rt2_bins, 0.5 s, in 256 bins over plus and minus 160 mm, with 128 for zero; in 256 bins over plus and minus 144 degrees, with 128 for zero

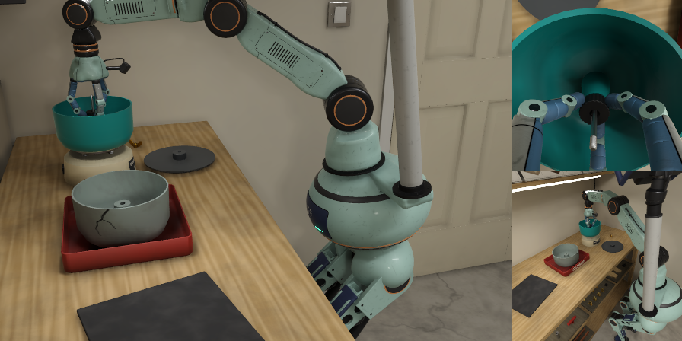R 588 -184 177, 0 0 -100, 62 78 0, 30, tips 0 -25 146, 18 10 146, -19 13 146. Base. Camera 568 1246 585, -26 -89 -38, -96 28 0

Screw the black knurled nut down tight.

0 128 128 127 128 128 71 229 128 128 128 127 128 128 127 127 128 128 128 128
